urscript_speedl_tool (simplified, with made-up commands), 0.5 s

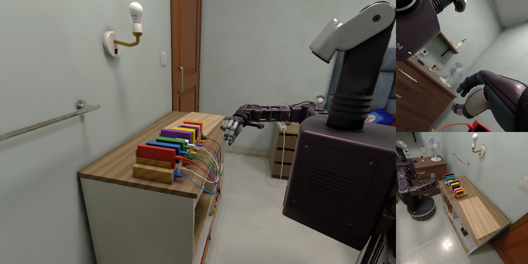R 118 273 671, -39 68 -62, -34 -73 -59, 21, tips 12 22 104, 20 56 106, 6 56 105, -8 34 55, -18 33 50. Base. Camera 1214, 1 34 94, 100 -3 0

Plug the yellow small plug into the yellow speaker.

speedl(in_tool([0.080, -0.112, 0.099, -0.69, 0.37, 0.80]), a=5)
rq_move(187)
set_thumb([0.000, 0.000, 0.000])
set_index([0.000, 0.000, 0.000])
set_middle([0.000, 0.000, 0.000])
set_ring([0.000, 0.000, 0.000])
set_little([0.000, 0.000, 0.000])
set_base([0.000, 0.000, 0.000])
